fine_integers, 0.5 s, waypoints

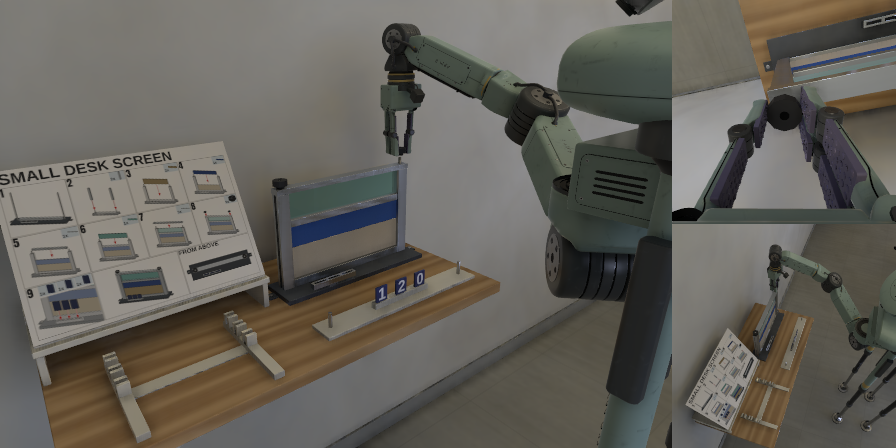R 797 -170 1086, 0 0 -100, 21 98 0, 29. Base. Camera -51 633 1310, 77 -54 -34, -59 -81 -3
79739,-16968,108602,-3351,-31218,33,2944,0,0,0

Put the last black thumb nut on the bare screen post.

79583,-16947,108138,-3360,-31167,-59,50,9,8,3
